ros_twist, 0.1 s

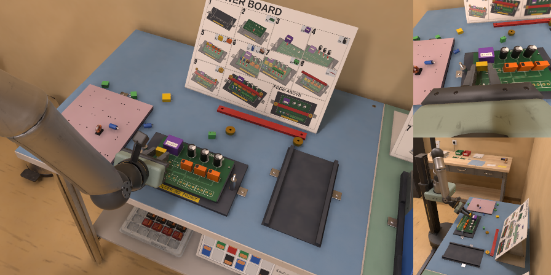R 472 -324 42, 86 2 -52, 3 -100 1, 25. Base. Camera -4 -616 760, 61 22 -76, 40 -91 6

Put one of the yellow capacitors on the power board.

twist: {linear: {x: 0.004, y: 0.002, z: -0.001}, angular: {x: 0.00, y: 0.00, z: 0.00}}
gripper: {position: 0.000}
cmd_vel: {linear: {x: 0.000, y: 0.000}, angular: {z: 0.00}}
